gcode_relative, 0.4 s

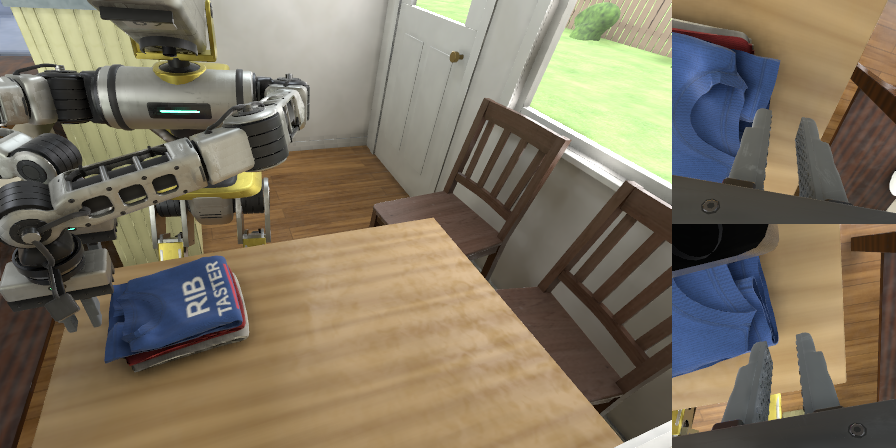R 358 -143 912, 5 -6 -100, 23 -97 7, 20. L 465 -119 912, -2 -7 -100, 23 -97 7, 20. Base. Camera 833 164 1395, -75 19 -64, 17 98 9

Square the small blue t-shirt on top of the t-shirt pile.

T1 G91 G1 X-2.7 Y9.6 Z-12.1 A3.5 B0.6 C-1.0 S27.5
T2 G91 G1 X1.2 Y14.4 Z-8.7 A3.6 B0.8 C0.5 S32.1
